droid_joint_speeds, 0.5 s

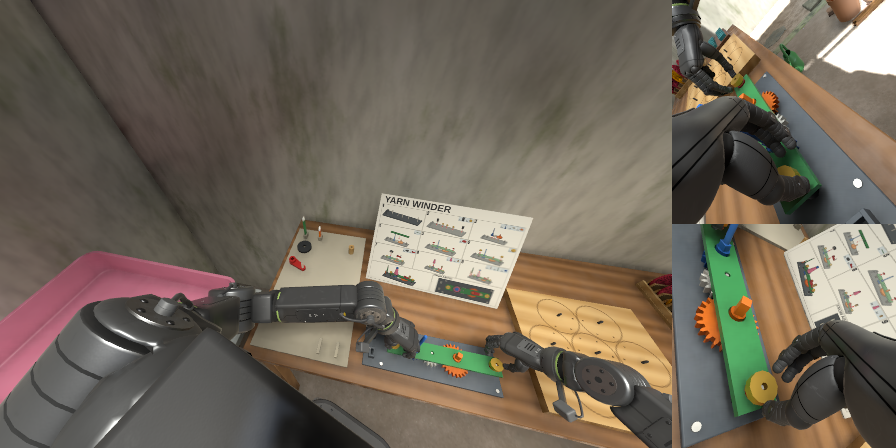R joints 40 62 -70 98 88 -36 -40, 447 -240 68, 0 0 -100, 48 88 0, 26, tips 10 20 104, 20 58 105, 5 57 105, -8 34 56, -18 33 50. L joints 22 28 -59 111 -135 61 161, 348 -17 66, 0 0 -100, -19 98 0, 28, tips 14 -18 105, 20 -58 105, 5 -59 106, -8 -34 55, -18 -33 50. Torso joints 809. Base. Camera 122 37 700, 61 34 -72, 49 -87 0

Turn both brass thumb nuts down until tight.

[0.02, 0.00, 0.06, -0.20, 0.32, -0.06, -0.36, 0.70, 0.000, 0.000, 0.000, 0.000, 0.000, 0.000, 0.000, 0.002, 0.000, 0.000, 0.000, 0.000, 0.000, 0.000, 0.000, -0.17, 0.10, 0.01, 0.23, -0.14, 0.02, 0.09, 0.70, -0.003, -0.011, -0.002, 0.000, 0.000, 0.000, 0.000, 0.000, 0.000, 0.000, 0.000, 0.000, 0.000, 0.000, 0.000, 0.000, 0.000, 0.000, 0.001]
